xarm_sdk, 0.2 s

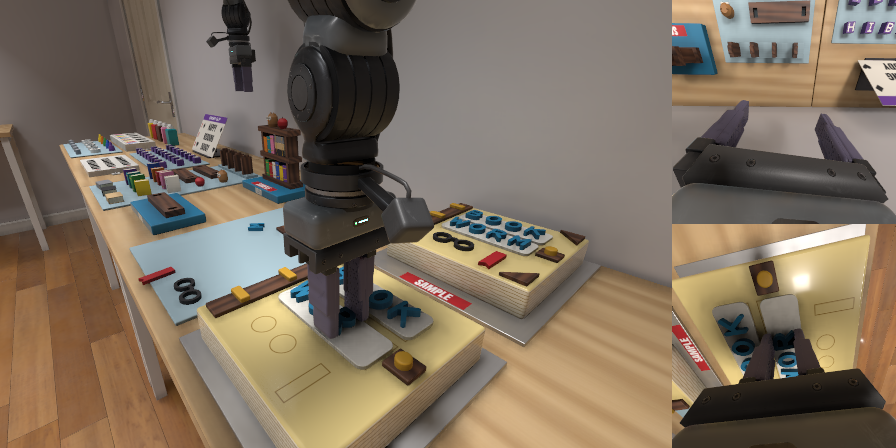R 233 -566 70, 0 0 -100, -99 -17 0, 30. L 429 405 267, 0 0 -100, 0 100 0, 94. Base. Camera 89 -811 287, 45 80 -39, 87 -50 -1
right.set_servo_cartesian([233.1, -565.5, 70.2, 179.8, 0.1, -80.1])
right.set_gripper_position(271)
left.set_servo_cartesian([429.5, 404.9, 267.2, 180.0, 0.0, -180.0])
left.set_gripper_position(850)
base.move(0.0, 0.0, 0.0)

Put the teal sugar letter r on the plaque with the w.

right.set_servo_cartesian([233.1, -565.5, 69.2, 179.8, 0.0, -80.1])
right.set_gripper_position(406)
